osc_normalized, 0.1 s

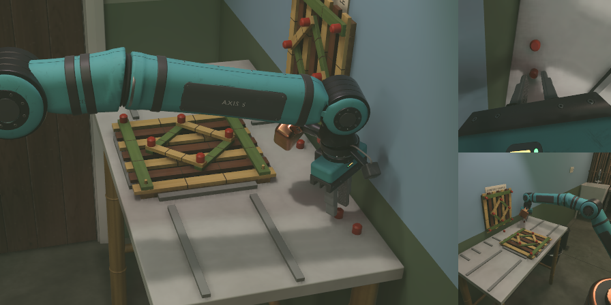R 941 -428 30, 13 2 -99, -97 -18 -14, 26. Camera 56 -1249 853, 52 68 -52, 81 -58 4

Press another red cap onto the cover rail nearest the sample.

[0.005, -0.004, -0.006, 0.000, 0.000, 0.000, 0.52]
